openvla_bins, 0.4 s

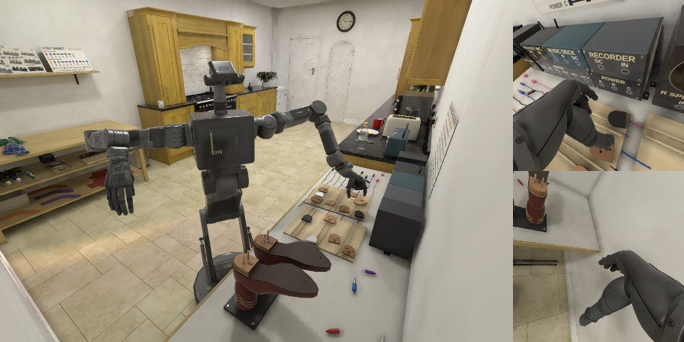R -437 105 818, 1 90 43, 34 41 -85, 96, tips 15 -12 123, 21 106 124, 4 106 125, -13 107 122, -28 104 102. L 527 124 1237, 8 99 10, -98 10 -18, 51, tips 15 -1 125, 14 -92 126, 6 -43 74, -10 -40 66, -21 -39 60. Base. Camera 778, 0 -90 -44

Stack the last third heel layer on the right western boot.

128 128 128 128 128 128 255 128 128 128 128 128 128 128 128 128 128 128 128 128 128 128 168 123 193 129 109 117 138 128 128 128 128 128 128 128 128 128 128 128 128 128 128 128 128 128 128
